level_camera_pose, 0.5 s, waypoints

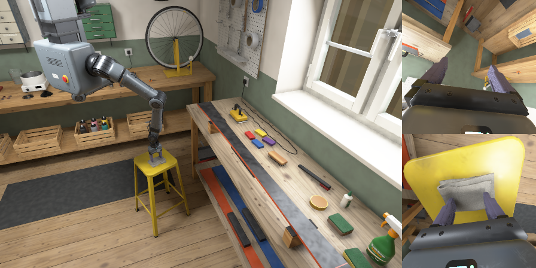R -348 1184 1431, 0 100 0, -78 0 -63, 65. L -500 743 1815, 49 77 42, -71 7 70, 94. Base. Camera 1877, 0 56 83, 100 0 0
R413796608500600500422500437065 L375686704549577542429507570094 B500500500

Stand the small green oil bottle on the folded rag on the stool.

R419782601470588537422500437065
